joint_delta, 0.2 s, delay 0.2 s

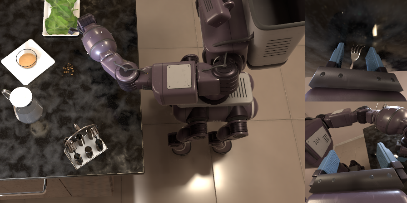R joints 24 42 21 127 -53 79 -26, 448 -244 1160, -3 100 -7, 98 1 -21, 94. L joints 92 14 -76 61 87 -90 36, 643 -99 899, -15 8 -99, -48 -87 0, 56. Torso joints 203. Camera 528 898 2514, -8 -40 -91, -100 6 6

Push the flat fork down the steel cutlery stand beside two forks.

R500500500499500500500500 L496496498493497504496500
